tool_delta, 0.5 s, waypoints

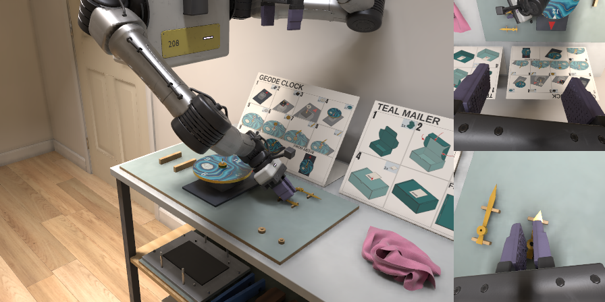R 178 625 1076, 65 70 -28, -39 1 -92, 13. L 141 167 1169, -3 100 -5, -56 2 83, 94. Base. Camera 670, 0 42 91, 100 -1 0

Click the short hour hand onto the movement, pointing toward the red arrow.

R517499479510500490496 B500500500
